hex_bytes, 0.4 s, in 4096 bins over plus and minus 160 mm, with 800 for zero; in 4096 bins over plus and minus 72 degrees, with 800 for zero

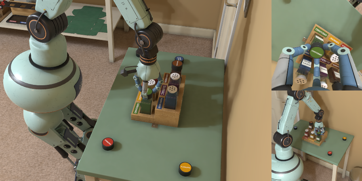R 43 822 904, -1 100 0, 21 0 98, 39, tips 0 -27 146, 24 13 146, -25 14 146. Base. Camera 954, 0 67 74, 100 0 0

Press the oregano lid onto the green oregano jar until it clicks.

7FD805822800800800D3780081D7F17E97EB7F381C7F57F3800800800
